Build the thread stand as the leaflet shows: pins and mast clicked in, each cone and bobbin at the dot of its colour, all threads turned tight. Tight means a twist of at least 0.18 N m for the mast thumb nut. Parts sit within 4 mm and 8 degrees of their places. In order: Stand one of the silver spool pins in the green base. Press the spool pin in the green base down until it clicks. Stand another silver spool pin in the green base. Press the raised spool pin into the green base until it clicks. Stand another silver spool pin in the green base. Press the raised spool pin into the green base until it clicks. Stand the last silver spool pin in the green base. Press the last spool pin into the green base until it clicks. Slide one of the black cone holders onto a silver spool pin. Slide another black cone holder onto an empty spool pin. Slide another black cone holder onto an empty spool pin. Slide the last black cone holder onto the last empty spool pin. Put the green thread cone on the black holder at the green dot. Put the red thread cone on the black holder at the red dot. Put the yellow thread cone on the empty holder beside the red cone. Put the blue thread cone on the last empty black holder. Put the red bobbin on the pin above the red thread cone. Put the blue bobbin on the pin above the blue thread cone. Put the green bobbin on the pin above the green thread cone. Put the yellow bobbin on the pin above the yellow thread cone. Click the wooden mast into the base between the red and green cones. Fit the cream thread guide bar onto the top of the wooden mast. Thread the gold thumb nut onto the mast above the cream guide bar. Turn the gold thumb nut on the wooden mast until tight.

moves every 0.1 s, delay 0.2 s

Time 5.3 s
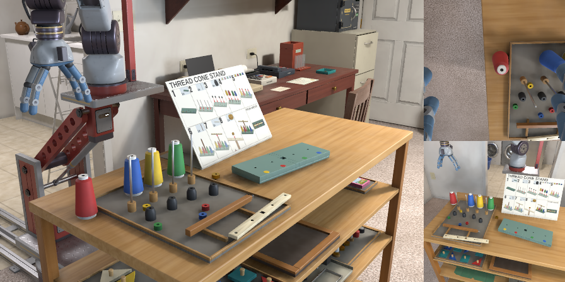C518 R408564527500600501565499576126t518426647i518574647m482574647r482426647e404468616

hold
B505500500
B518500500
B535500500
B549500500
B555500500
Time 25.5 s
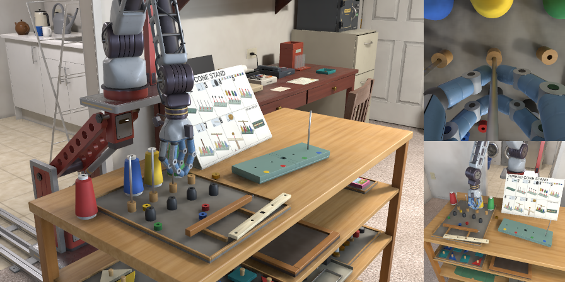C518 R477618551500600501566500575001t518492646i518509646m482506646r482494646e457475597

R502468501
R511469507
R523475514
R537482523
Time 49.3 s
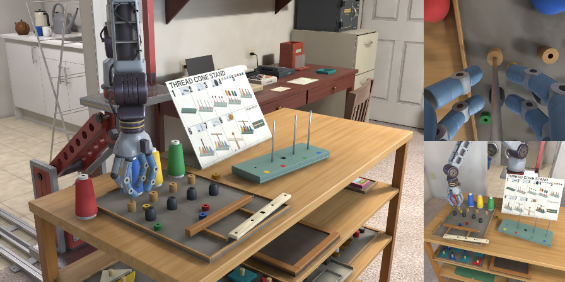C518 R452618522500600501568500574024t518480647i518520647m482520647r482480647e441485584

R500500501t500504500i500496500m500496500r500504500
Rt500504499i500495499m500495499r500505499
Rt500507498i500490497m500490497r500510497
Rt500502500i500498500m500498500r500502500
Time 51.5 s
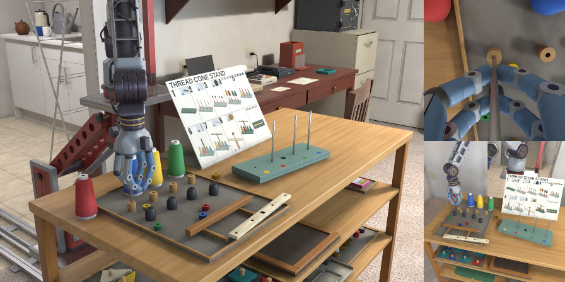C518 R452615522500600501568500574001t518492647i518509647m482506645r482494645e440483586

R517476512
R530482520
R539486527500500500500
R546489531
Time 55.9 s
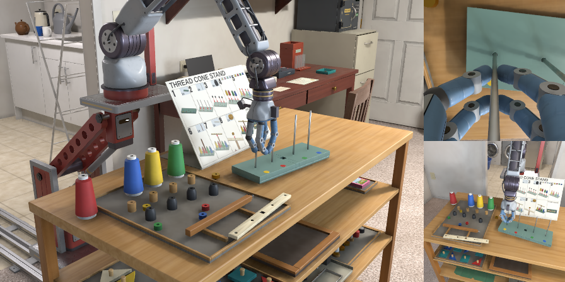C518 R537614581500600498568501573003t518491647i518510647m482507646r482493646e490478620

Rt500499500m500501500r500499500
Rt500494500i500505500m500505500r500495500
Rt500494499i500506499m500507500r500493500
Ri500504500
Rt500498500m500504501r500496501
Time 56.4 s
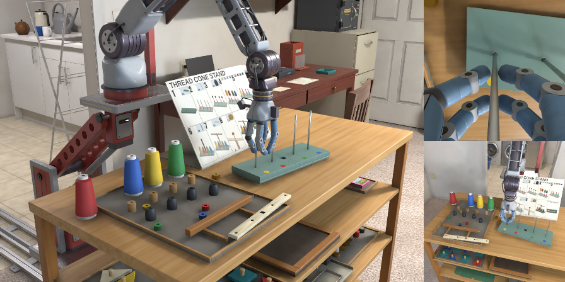C518 R537614581500600498568501573010t518487647i518513647m482510646r482490646e490478620

hold
Rm500502501
Rm500501500r500499500
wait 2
R499505501501500501500t500498500i500502500m500502500r500498500
R497508503502500501500
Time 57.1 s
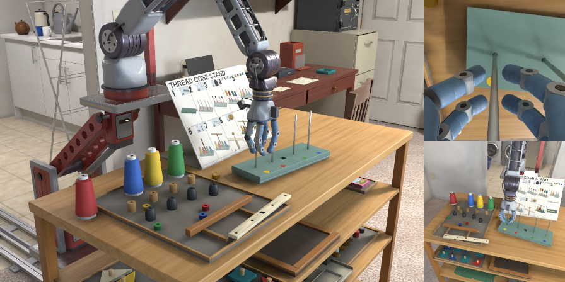C518 R537614581500600498568501573016t518484647i518516647m482516647r482484647e490478620

R497509502m500502500
R498507501
R500507500
R500507501
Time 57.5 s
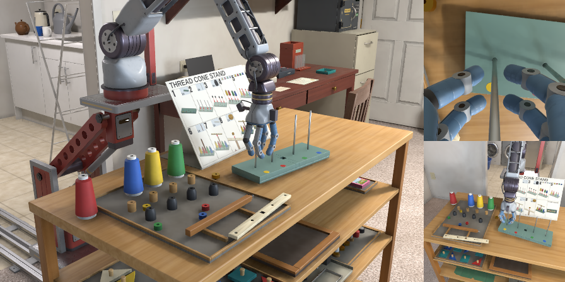C518 R537616582499600500568500573020t518482647i518518647m482517647r482483647e491479619

R500509501
R499510501
R499511500
R499511500
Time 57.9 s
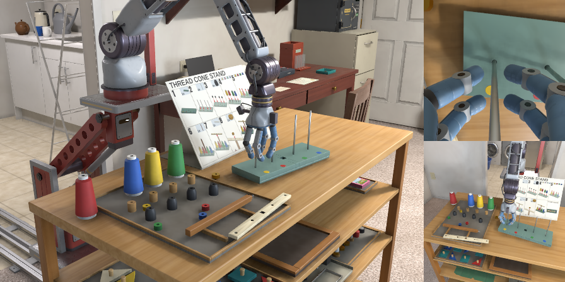C518 R537618582499600500568500573020t518482647i518518647m482518647r482482647e492480618

hold
R499508501
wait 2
R499501501
R499493501t500499500i500501500m500501500r500498500
R500482501500500500500t500495500i500505500m500505500r500495500
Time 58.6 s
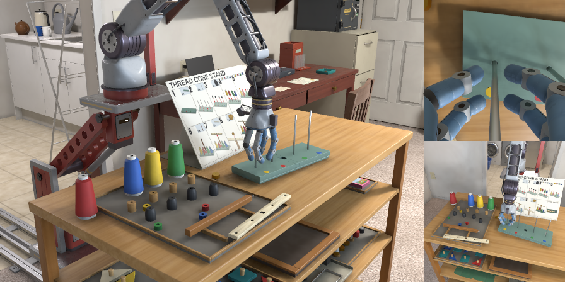C518 R537619582499600500568500573020t518482647i518518647m482518647r482482647e492481617

R500472500t500492500i500508500m500508500r500492500
R501474495t500492500i500508500m500508500r500492500
R501482487501500501500
R500491471502500502500t500498500
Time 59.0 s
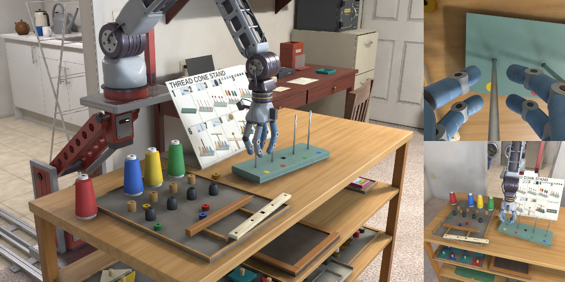C518 R536613582499600500568500573029t518477647i518522647m482522647r482478647e490477619

R498495458503500503500
R491500448504500504500
R483503447504500505500
R472507451504501506500
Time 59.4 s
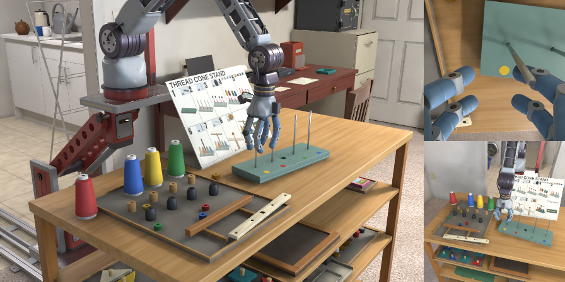C518 R536608572497600503568500573039t518472647i518527647m482527647r482473647e488479615

R463510459504501506500
R455514469504500505500
R451517478504500504500
R455519487503500504500
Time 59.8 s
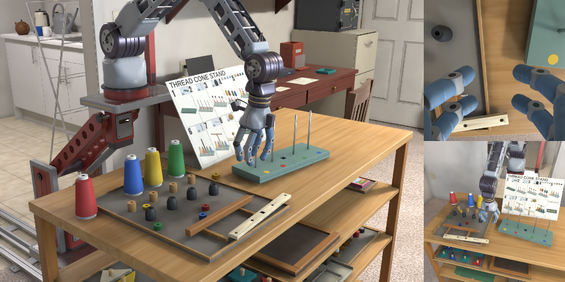C518 R528610555491599508569500573039t518472647i518527647m482527647r482473647e484488603

R463521493502500503500
R478519498501500502500
R490514499
R498508500
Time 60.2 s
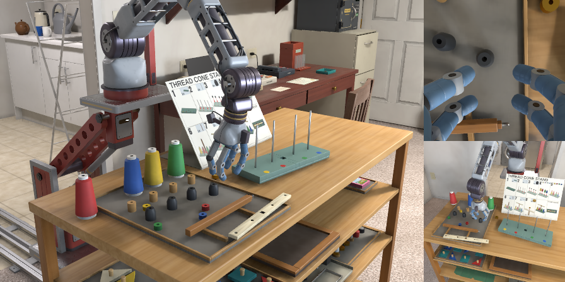C518 R508618547485598514569500573039t518472647i518527647m482527647r482473647e477492595

R499503500
hold
hold
R500505499
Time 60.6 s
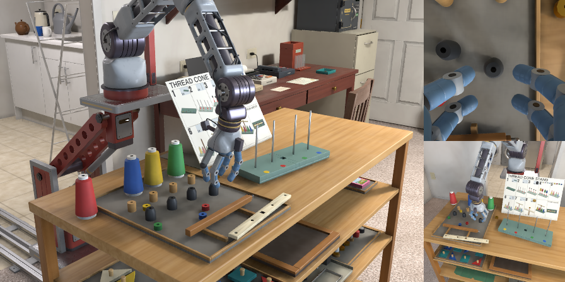C518 R505622547484598514569500573039t518472647i518527647m482527647r482473647e477494594

R500510499
R500516499
R500518499
R500518499
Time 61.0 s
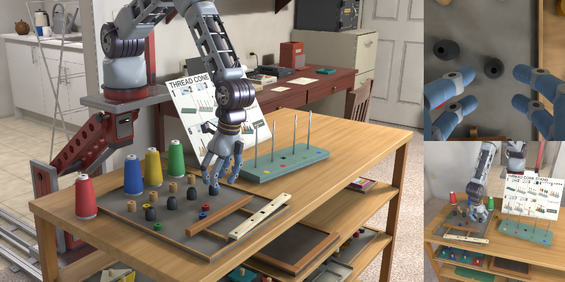C518 R505624547484598515569500573039t518472647i518527647m482527647r482473647e477495593

R500513500
R500507500
hold
hold
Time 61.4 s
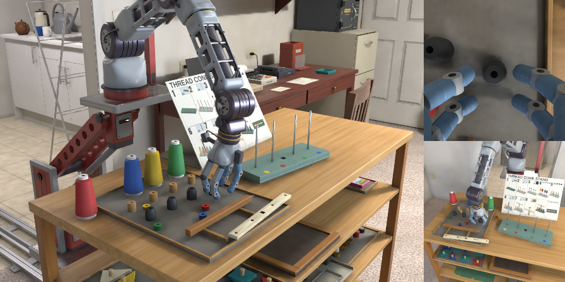C518 R505630547484598515569500573039t518472647i518527647m482527647r482473647e478499591

Rt500502500i500497500m500498500r500502500
Rt500506500i500494500m500495500r500505500
Rt500509500i500494500m500491500r500509500
Rt500506500i500494500m500495500r500505500
Rt500506500i500494500m500495500r500505500
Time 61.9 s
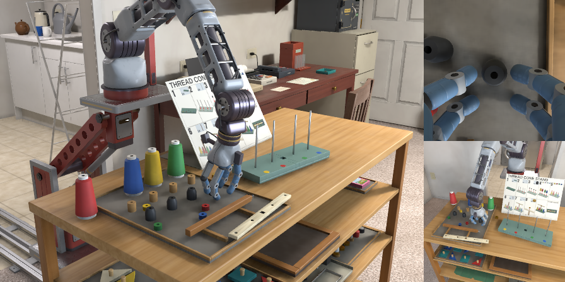C518 R505631547484598514569500573034t518475647i518525647m482525647r482474647e478500591

Rt500502499i500496499m500497499r500502499
Rt500507497i500490496m500491497r500508497
Rt500511496i500484494m500487495r500514495
Rt500512495i500483493m500486495r500514495
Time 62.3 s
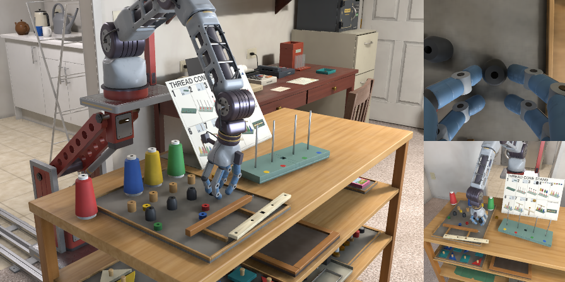C518 R505631547484598514569500573024t518481647i518521647m482518646r482482646e478500591

Rt500513495i500482493r500510496
Rr500505498
hold
Rr500504499
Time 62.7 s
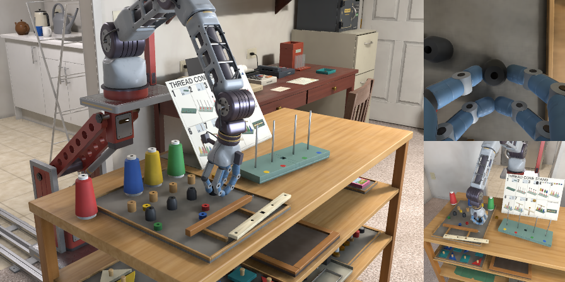C518 R505631547484598514569500573021t518482646i518519646m482506642r482493642e478500591

hold
R500496500
R501490500
R501478500
R500465500
R502454502
R508452507
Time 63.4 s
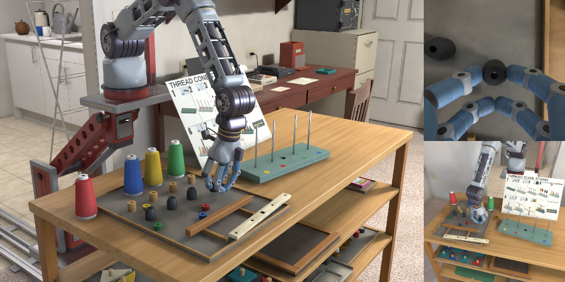C518 R505627547484598514569500573021t518482646i518519646m482506642r482494642e478497592

R517455515
R526459523
R533465529
R536470532
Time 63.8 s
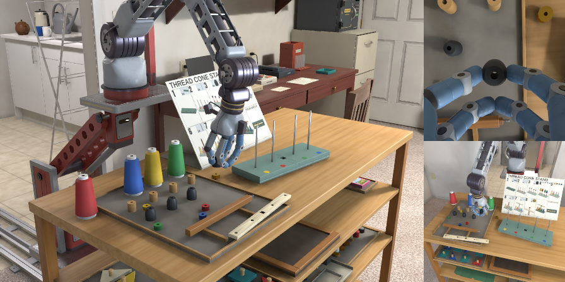C518 R508608549485598514569500573021t518482646i518519646m482506642r482494642e476485599

R538475534
R540478535
R542482537
R542483537
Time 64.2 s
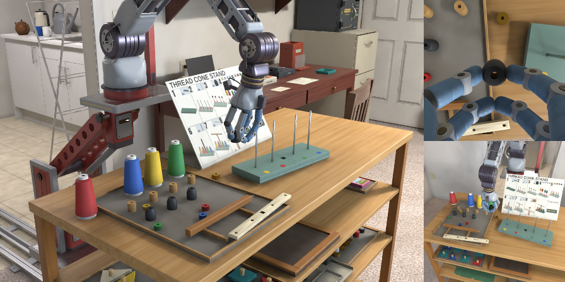C518 R522595561484598514568501573021t518482646i518519646m482506642r482494642e481478609

R542485537
R541487537
R542489537
R543490538
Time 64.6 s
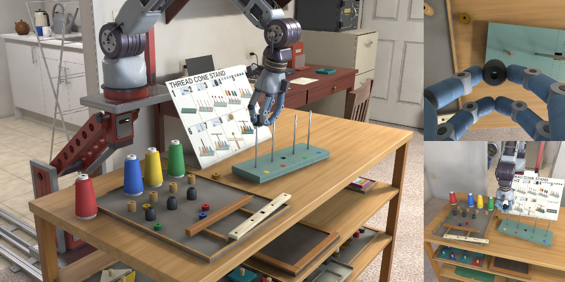C518 R539589575484598514569501573021t518482646i518519646m482506642r482494642e488477618

R543491538
R543492538
R543495538
R543497538
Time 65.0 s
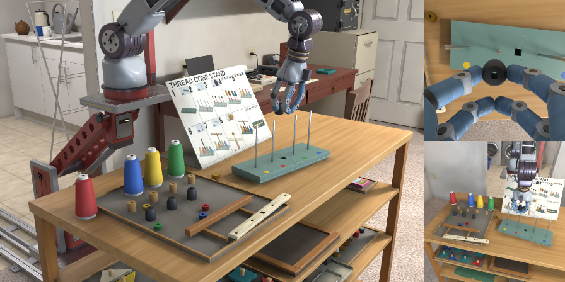C518 R555585588484598514568501573021t518482646i518519646m482506642r482494642e496479626

R543499538
R543501538
R540505536
R534509530
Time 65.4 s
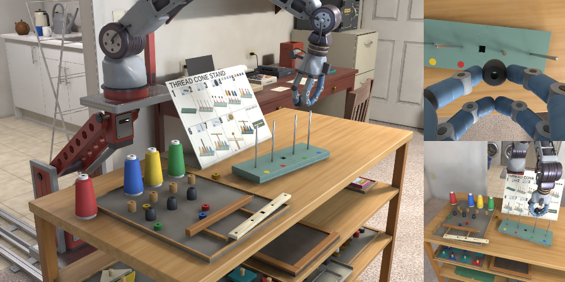C518 R574583605484598514568501573021t518482646i518519646m482506642r482494642e505485634

R524512521
R513513512
R505510504
hold
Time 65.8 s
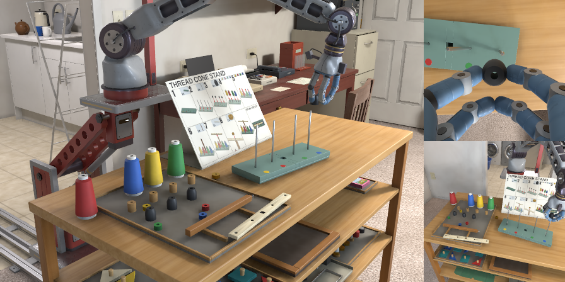C518 R588585616484598514568501573021t518482646i518519646m482506642r482494642e514496639

hold
hold
hold
R497502502
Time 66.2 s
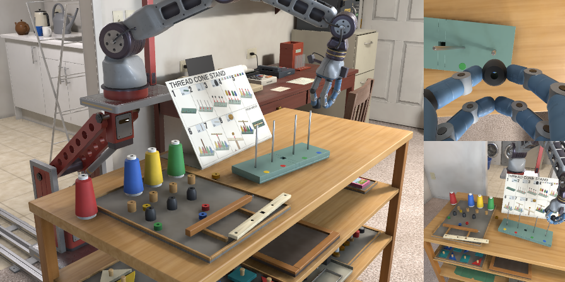C518 R590588618484598514569501573021t518482646i518519646m482506642r482494642e515498640

R494503505
R492503507
R493503506500500501500
R495504505
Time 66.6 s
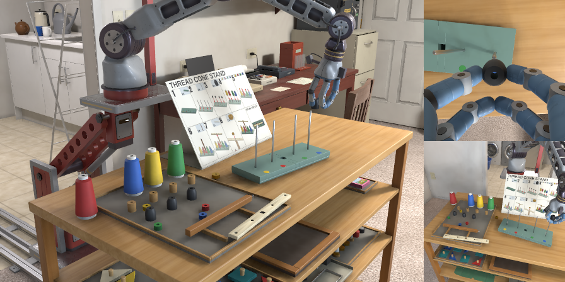C518 R588589619484598514569501573021t518482646i518519646m482506642r482494642e514496640

R497504503
R498503502
R499503501
R500503500
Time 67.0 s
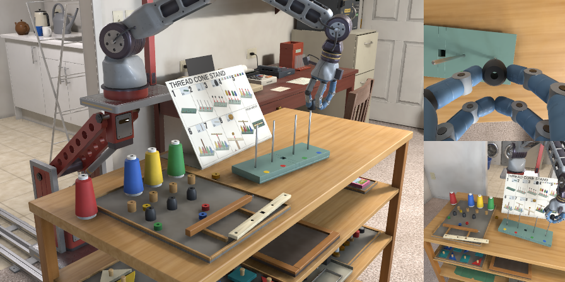C518 R586591621483598514569501573021t518482646i518519646m482506642r482494642e514494641

R500504500
R500505500
R500505500
R500504500
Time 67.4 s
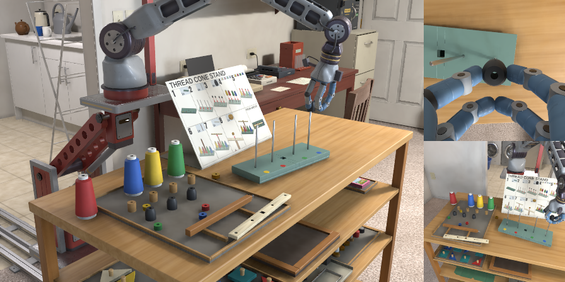C518 R586592621483598514569501573021t518482646i518519646m482506642r482494642e514495641

hold
hold
hold
R500506500
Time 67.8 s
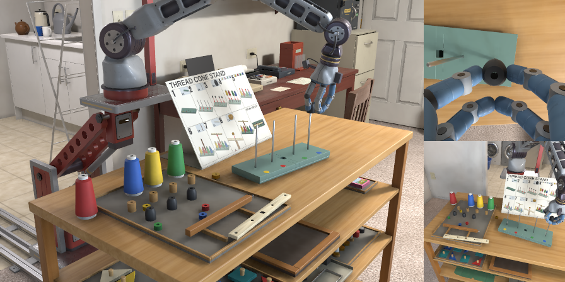C518 R586593621483598514569501573021t518482646i518519646m482506642r482494642e514495641

R500513500
R500525500
R500534500
R500541500
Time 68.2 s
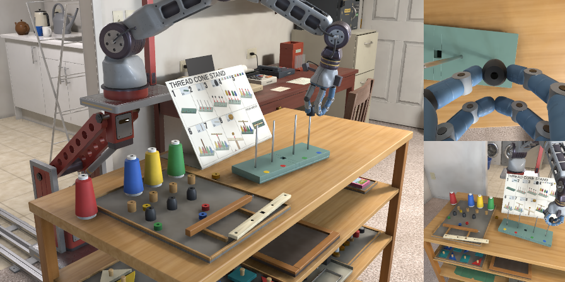C518 R586597621483598514569501573021t518482646i518519646m482506642r482494642e515496641

R500543500
R500540500
R499536501
R500529501
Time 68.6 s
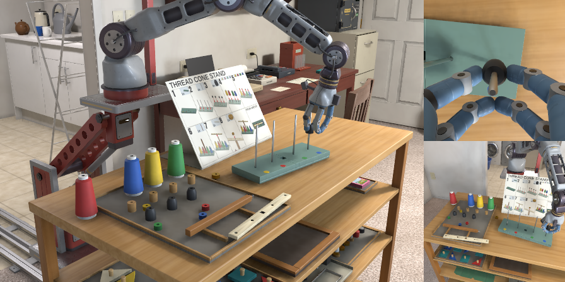C518 R586613621483597514569501573021t518482646i518519646m482506642r482494642e518504640

R500523500
R500515500
R499510500
hold
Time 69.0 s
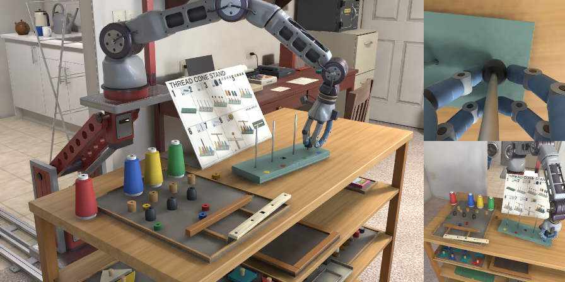C518 R586624621483598514569501573021t519482646i518519646m482506642r482494642e521512639

hold
hold
Rt500506498i500491497m500498499r500502499
Rt500501500i500499500m500499500r500501500
Rt500499500i500501500m500501500r500499500
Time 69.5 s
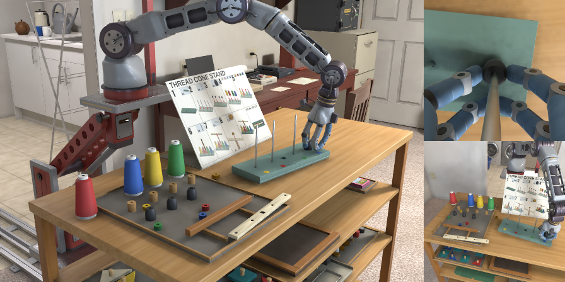C518 R586626622483598514569501573021t519482646i518519646m482506642r482494642e521513639

hold
Rt500499500i500501500m500501500r500499500
Rm500502500r500498500
Rt500495500i500504500m500506501r500494501
Rt500494500i500506500m500513503r500487503
Ri500504500m500513503r500487503
Rt500499500i500501500m500511502r500489502
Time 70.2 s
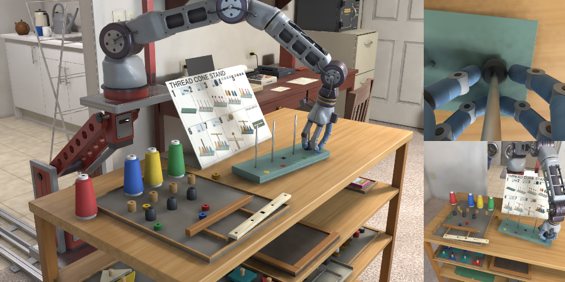C518 R586626621483598514569501573028t519479647i518523647m482510643r482490643e521513639

Rm500506501r500494501
Rm500504501r500496501
R500496500
R500490500
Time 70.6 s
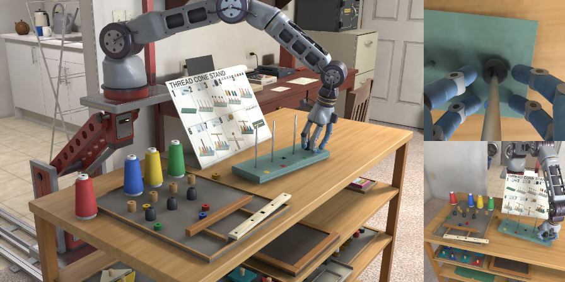C518 R586626621483598514569501573035t519475647i518526647m482524646r482476646e521513639

R501478500t500498500i500502500m500503500r500497500
R501464500
R500452500
R499446500
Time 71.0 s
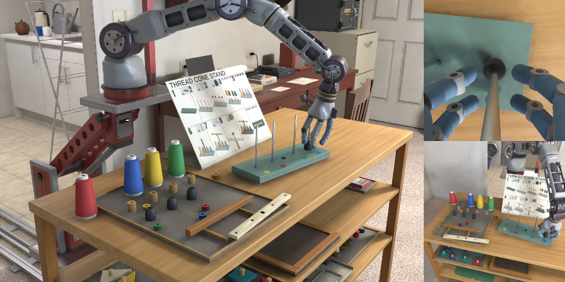C518 R586620621483598514569501573037t519474647i518527647m482526646r482474647e520510639

R493448497
R482453493
R470460487
R459468483
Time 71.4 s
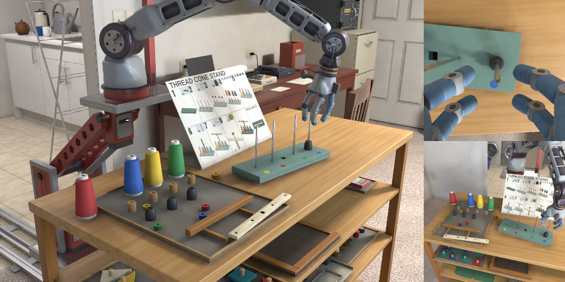C518 R584599621484598514569501573039t519473647i518528647m482528646r482472646e515498640

R453476478
R450482476
R450487473
R450490472
